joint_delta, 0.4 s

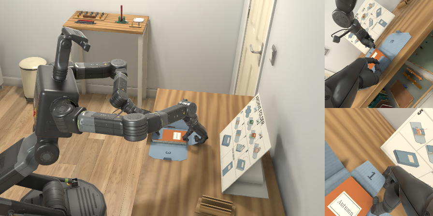R joints 116 43 -109 73 88 -64 44, 658 -293 11, -22 9 -97, 96 -17 -24, 34, tips 15 13 110, 15 80 111, 6 44 75, -10 40 66, -22 39 60. L joints 100 4 -93 109 35 -79 72, 468 -151 12, 29 -1 -96, -76 60 -24, 0, tips 33 -78 95, 29 -110 121, 5 -40 64, -10 -38 59, -22 -38 55. Torso joints 142. Base. Camera 10 -1590 1098, 29 80 -53, 95 -32 5

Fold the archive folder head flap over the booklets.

R511550518552516514579501t500500500i500500500m500500499l500500500 L500496498490517500490500t500500500i500510503m500500500r500500501l500500501 B500500500
